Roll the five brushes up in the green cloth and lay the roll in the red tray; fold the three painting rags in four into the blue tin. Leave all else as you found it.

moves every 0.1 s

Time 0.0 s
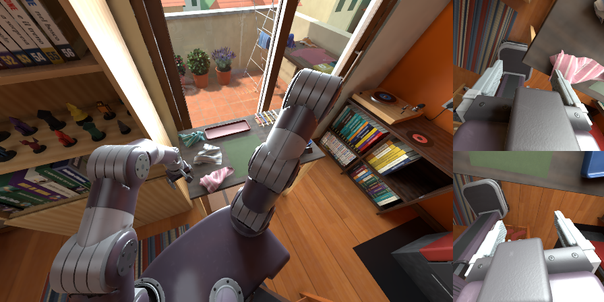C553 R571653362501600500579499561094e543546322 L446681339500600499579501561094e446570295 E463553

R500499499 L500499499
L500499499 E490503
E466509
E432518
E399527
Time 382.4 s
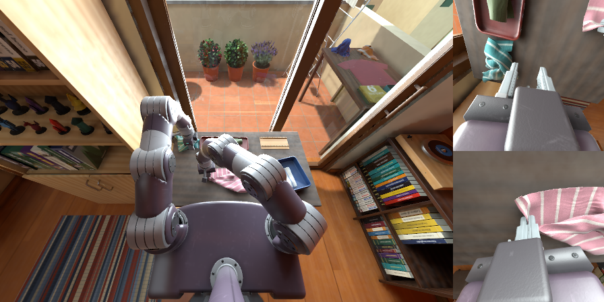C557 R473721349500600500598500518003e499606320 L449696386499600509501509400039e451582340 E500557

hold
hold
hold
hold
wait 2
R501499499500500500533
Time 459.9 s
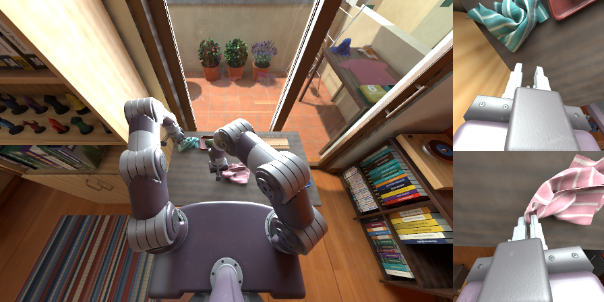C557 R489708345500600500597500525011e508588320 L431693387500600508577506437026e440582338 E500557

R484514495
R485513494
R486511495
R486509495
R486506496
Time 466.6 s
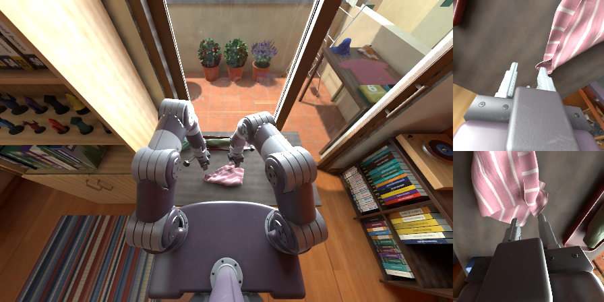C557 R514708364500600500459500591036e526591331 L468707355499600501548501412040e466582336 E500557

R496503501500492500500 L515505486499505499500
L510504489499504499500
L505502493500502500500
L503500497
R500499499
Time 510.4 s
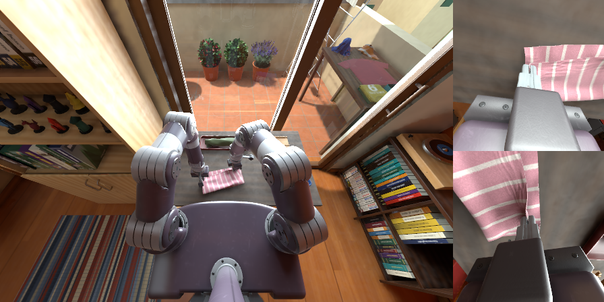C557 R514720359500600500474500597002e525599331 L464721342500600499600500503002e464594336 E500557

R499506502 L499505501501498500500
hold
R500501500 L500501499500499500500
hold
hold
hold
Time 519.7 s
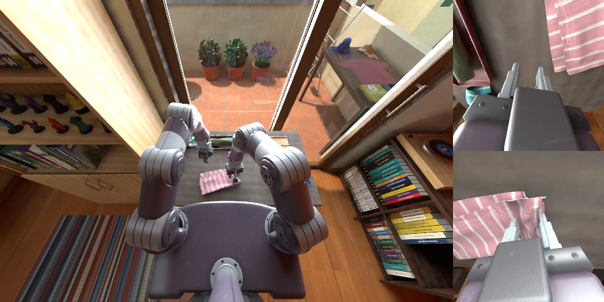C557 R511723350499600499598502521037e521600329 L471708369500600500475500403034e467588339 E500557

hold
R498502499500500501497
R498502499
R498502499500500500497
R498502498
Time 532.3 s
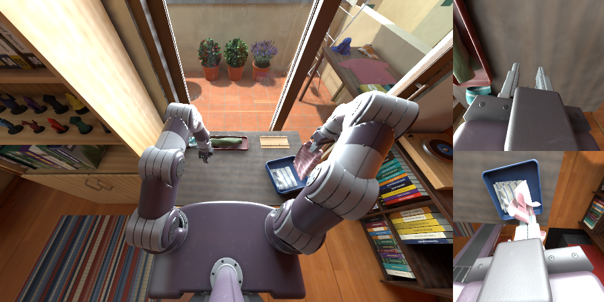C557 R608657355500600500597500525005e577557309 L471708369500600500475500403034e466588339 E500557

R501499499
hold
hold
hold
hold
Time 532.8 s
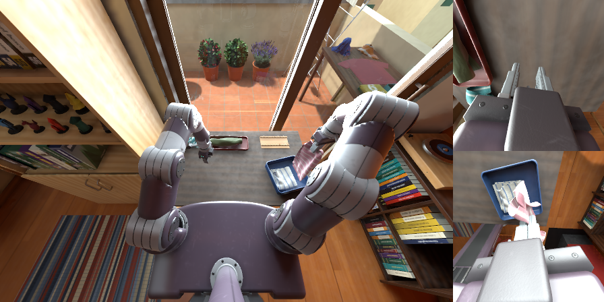C557 R608657355500600500597500525005e577557309 L471708369500600500475500403034e466588339 E500557

hold
R498498499
hold
R498499498
hold
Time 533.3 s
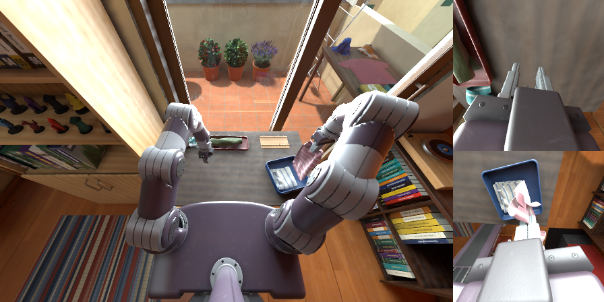C557 R608657355500600500597500525005e577557309 L471708369500600500475500403034e466588339 E500557

hold
hold
hold
hold
hold
hold
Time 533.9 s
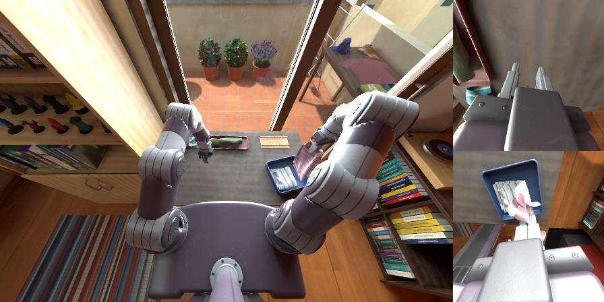C557 R608657355500600500597500525005e577557309 L471708369500600500475500403034e466588339 E500557

R502501500
R506505500
R507507500
R508506500
R508506500
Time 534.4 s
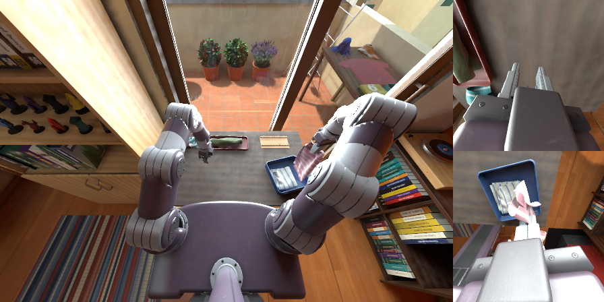C557 R611659355500600500597500525005e579559310 L471708369500600500475500403034e466588339 E500557

R507506499
R506506499
R505506500
R504507500
R502508499
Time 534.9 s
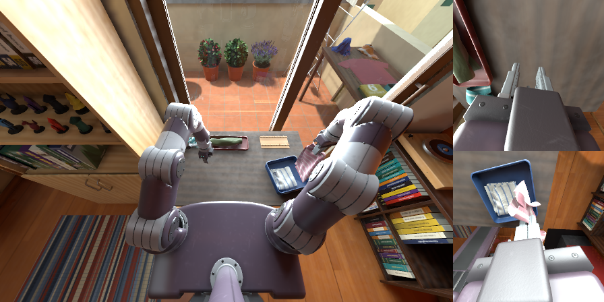C557 R614663356500600500597500525005e582563312 L471708369500600500475500403034e466588339 E500557

R500509498
R499509499
R498510499
R497510498
R495510498
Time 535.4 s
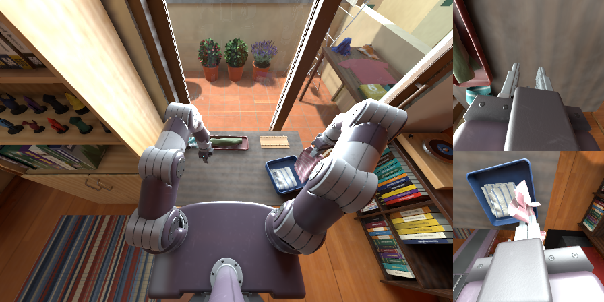C557 R614669355500600500597500525005e584566313 L471708369500600500475500403034e466588339 E500557

R494510498
R492509497
R491509497
R490508497
R490508496
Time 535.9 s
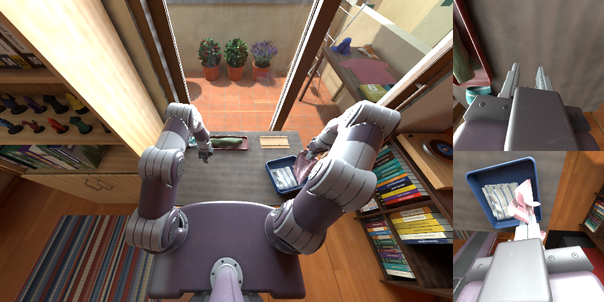C557 R611675355500600500597500525005e583568315 L471708369500600500475500403034e466588339 E500557

R490507496
R490507497
R490506496
R489506496
R489507496
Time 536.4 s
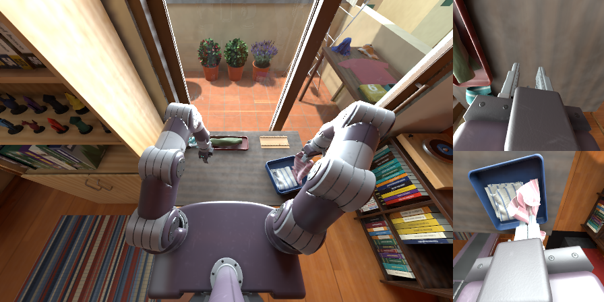C557 R606679353500600500597500525005e581569316 L471708369500600500475500403034e466588339 E500557

R489508496
R488508496
R488508497
R488508497
R488508496
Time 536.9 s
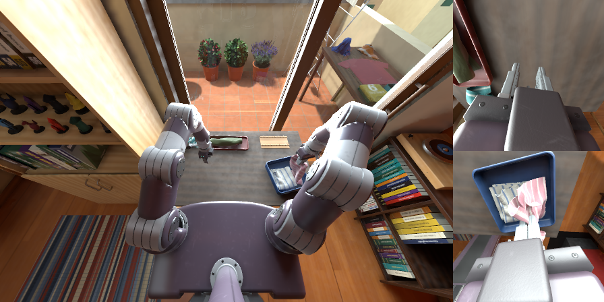C557 R600684352500600500597500525005e579570317 L471708369500600500475500403034e466588339 E500557

R488508496
R488508496
R488509496
R488509496
R487509496
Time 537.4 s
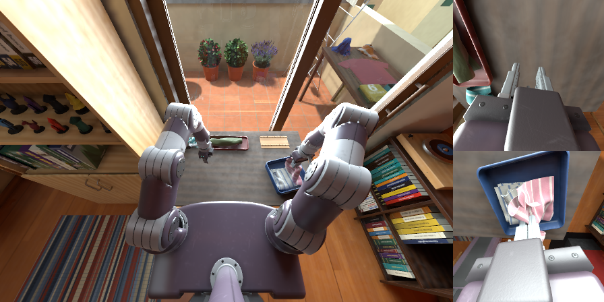C557 R594689350500600500597500525005e577572319 L471708369500600500475500403034e466588339 E500557

R487508496
R487509495
R487509496
R487509496
R488508496
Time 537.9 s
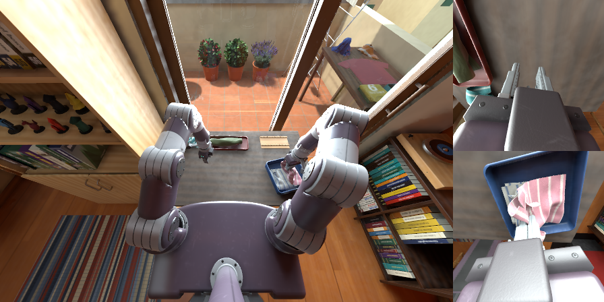C557 R588695349500600500597500525005e575575321 L471708369500600500475500403034e466588339 E500557

R488508496
R489508496
R489508496
R489508496
R489509496
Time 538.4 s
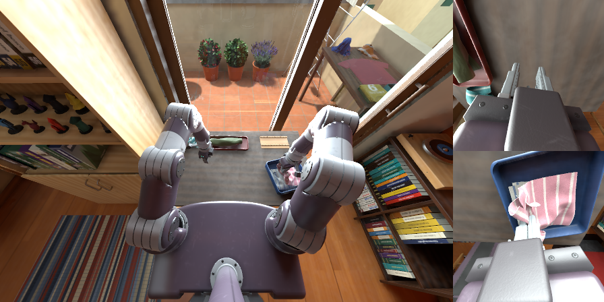C557 R582699347500600500597500525005e572578323 L471708369500600500475500403034e466588339 E500557

R490508497
R494504498
hold
hold
hold
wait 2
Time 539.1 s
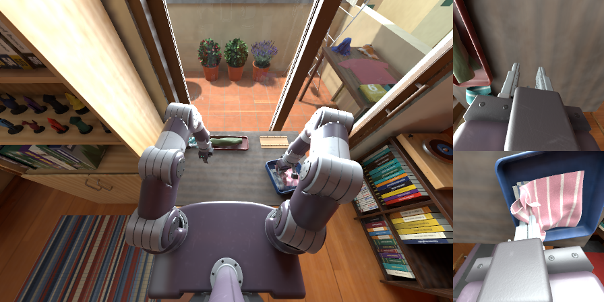C557 R580702347500600500597500525005e571579324 L471708369500600500475500403034e466588339 E500557

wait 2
R498502498
R496505497
R496506497
R498505498
R501503499
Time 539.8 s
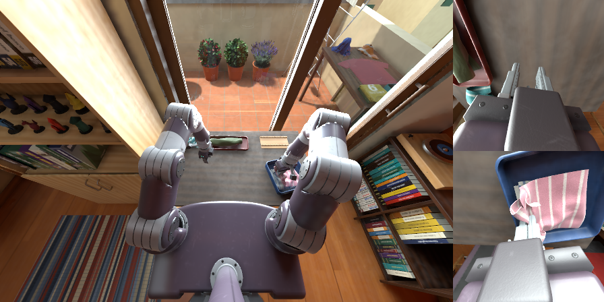C557 R579704346500600500597500525005e571581324 L471708369500600500475500403034e466588339 E500557

R504501500
R506499501
R507499501
R508499501
R508500501
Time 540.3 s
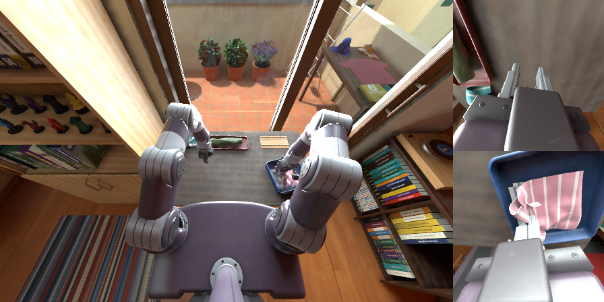C557 R582705347500600500597500525005e573582324 L471708369500600500475500403034e466588339 E500557

R509501501
R509501502
R509502502
R509503501
R509503502
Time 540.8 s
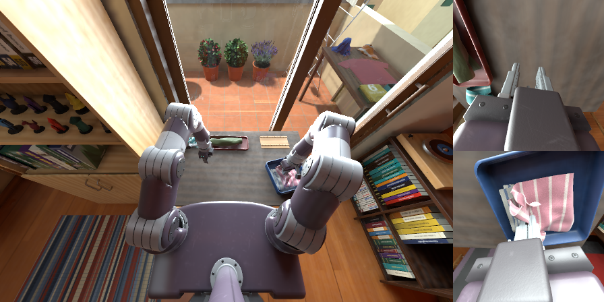C557 R587706348500600500597500525005e576584324 L471708369500600500475500403034e466588339 E500557

R509503502
R508504501
R507504501
R506505500
R506505501
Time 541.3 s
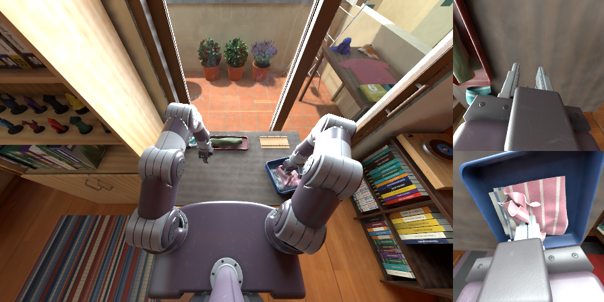C557 R592709349500600500597500525005e579588325 L471708369500600500475500403034e466588339 E500557

R505505501
R505506500
R504506500
R503506500
R502505500
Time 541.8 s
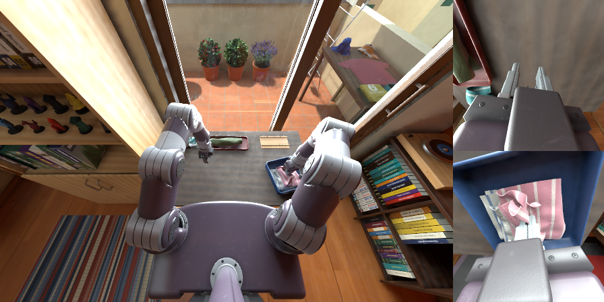C557 R594713350500600500597500525005e581591325 L471708369500600500475500403034e466588339 E500557

R502505500
hold
R500500499
hold
R499499499
hold
R499502499
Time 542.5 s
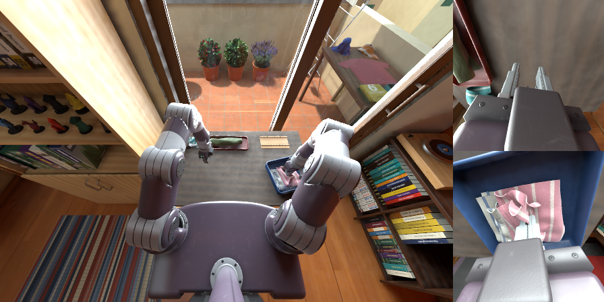C557 R595714350500600500597500525005e582593326 L471708369500600500475500403034e466588339 E500557

R500505498
R500507498
R500506498
R500504499
R500504499
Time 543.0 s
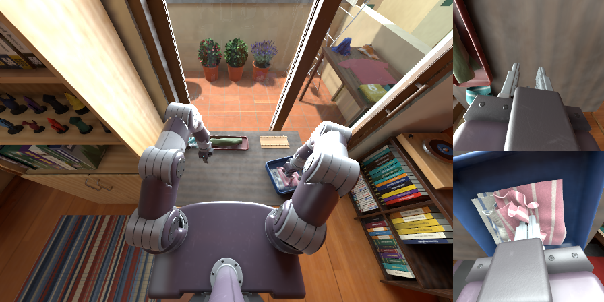C557 R595718350500600500597500525005e582596326 L471708369500600500475500403034e466588339 E500557

R500504499
R499503499
R499502499
R499502499
hold
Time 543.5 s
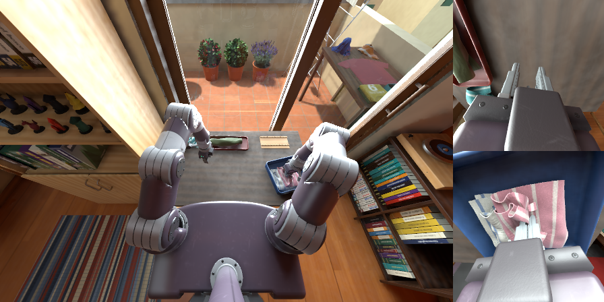C557 R595720350500600500597500525005e583598327 L471708369500600500475500403034e466588339 E500557

R499500499
hold
hold
R501500500500500500515
R503500500
R504499500
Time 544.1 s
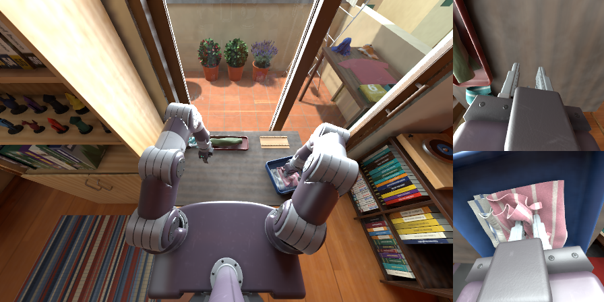C557 R596720350500600500597500525020e583598327 L471708369500600500475500403034e466588339 E500557

R504499500
R503500500
hold
R500499500
hold
R500499500500500500518
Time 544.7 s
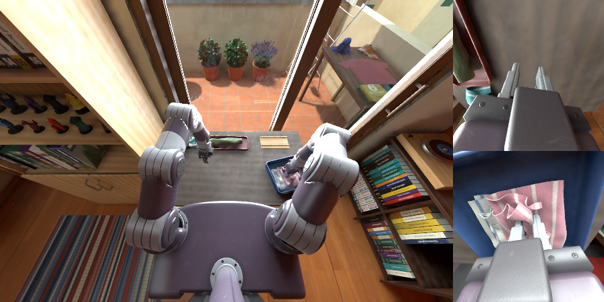C557 R597720350500600500597500525020e584599326 L471708369500600500475500403034e466588339 E500557

R502500500
R504500500
R504500500
R504500500
hold
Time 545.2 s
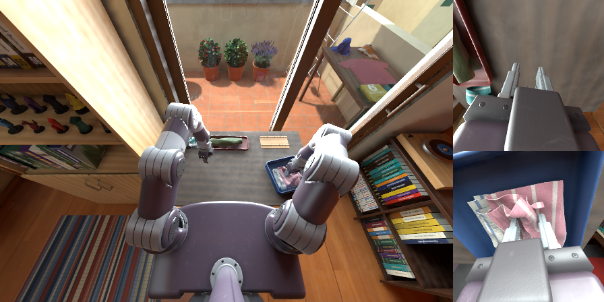C557 R599720351500600500597500525038e585599326 L471708369500600500475500403034e466588339 E500557

hold
hold
R500499499500500500526
hold
R501499499
hold
